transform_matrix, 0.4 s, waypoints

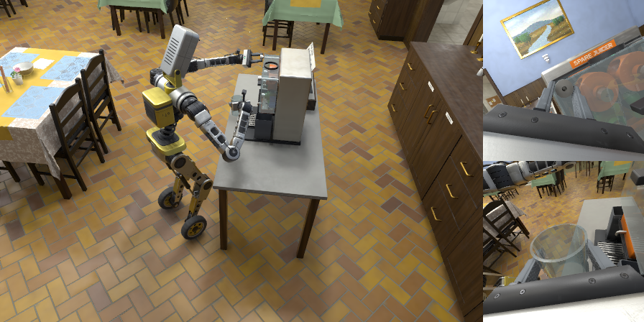R 396 -135 293, 34 85 -41, 93 -37 1, 78. L 710 17 448, 52 -81 27, -54 -55 -64, 33. Base. Camera -709 -1548 1487, 46 56 -69, 79 -61 3
right matrix: 0.138 0.930 0.342 0.396 0.384 -0.368 0.847 -0.135 0.913 0.015 -0.407 0.293; gripper: 0.078
left matrix: -0.663 -0.538 0.520 0.710 -0.187 -0.553 -0.812 0.017 0.725 -0.636 0.266 0.448; gripper: 0.033
base: 0.000 0.000 0.000

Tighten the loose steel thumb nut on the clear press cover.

right matrix: 0.137 0.930 0.342 0.396 0.383 -0.368 0.847 -0.135 0.913 0.015 -0.407 0.293; gripper: 0.068
left matrix: -0.380 -0.588 0.714 0.706 -0.381 -0.604 -0.700 0.015 0.843 -0.538 0.006 0.451; gripper: 0.042
